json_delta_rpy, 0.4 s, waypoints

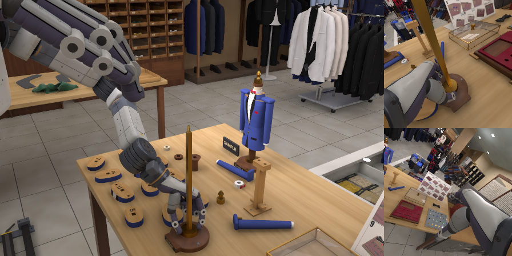R 448 -431 1367, 32 11 -94, 89 32 34, 96, tips 15 -12 123, 21 106 124, 4 106 125, -13 107 122, -28 104 102. L 550 12 885, 12 -41 -91, -96 -28 0, 23, tips 17 -20 124, 16 -73 125, 6 -45 63, -10 -43 56, -22 -42 51. Camera 551 -670 1458, 1 92 -40, 100 -1 0

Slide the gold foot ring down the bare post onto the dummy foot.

{"right": {"position": {"x": 0.2, "y": -0.4, "z": -0.3}, "rotation": {"roll": 0.0, "pitch": 0.0, "yaw": 0.1}, "thumb": {"thumb_x": -0.1, "thumb_y": 0.0, "thumb_z": 0.0}}, "left": {"position": {"x": 0.4, "y": 0.3, "z": 0.2}, "rotation": {"roll": 0.0, "pitch": 0.0, "yaw": 0.1}, "grip": 0.37, "thumb": {"thumb_x": -0.9, "thumb_y": 8.6, "thumb_z": 0.0}, "index": {"index_x": -0.1, "index_y": -8.0, "index_z": 0.1}, "middle": {"middle_x": 0.0, "middle_y": 1.0, "middle_z": 5.5}, "ring": {"ring_x": 0.0, "ring_y": 1.5, "ring_z": 3.5}, "little": {"little_x": 0.5, "little_y": 1.5, "little_z": 2.5}}}
